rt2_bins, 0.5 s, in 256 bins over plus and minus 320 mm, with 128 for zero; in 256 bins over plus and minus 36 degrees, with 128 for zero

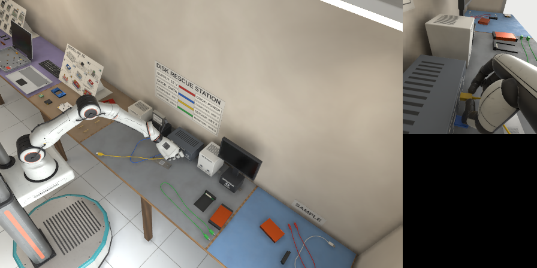R 787 -313 35, 49 -3 -87, -4 -100 1, 2, tips 21 51 154, 26 85 158, 9 64 89, -14 61 79, -31 59 72. Base. Camera -62 -1170 1550, 53 43 -73, 71 -69 11

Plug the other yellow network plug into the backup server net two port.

0 128 128 132 128 128 133 215 129 123 128 127 132 128 128 128 134 128 127 132 128 126 131 128 128 128
